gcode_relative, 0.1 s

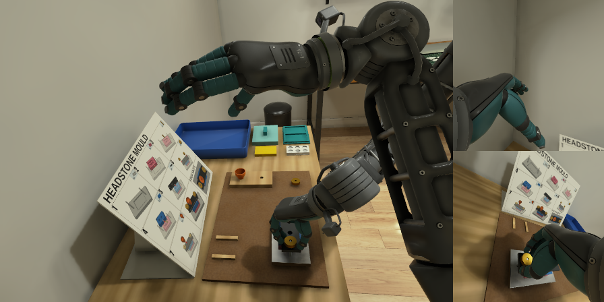R 444 -70 901, 0 0 -100, 88 -47 0, 30, tips 15 24 125, 24 68 125, 6 69 126, -10 43 56. L 558 30 1296, 81 -15 -57, -52 -64 -57, 96, tips 15 12 123, 21 -106 124, 4 -106 125, -13 -107 122. Camera 465 371 1435, 18 -83 -53, -98 -14 -13

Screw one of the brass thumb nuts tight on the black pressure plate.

T1 G91 G1 X0.0 Y0.0 Z-0.4 A-0.2 B0.0 C11.2 S31.4
T1 M100 (ring) 0.0 -1.5 3.0
T2 G91 G1 X0.0 Y-0.1 Z0.0
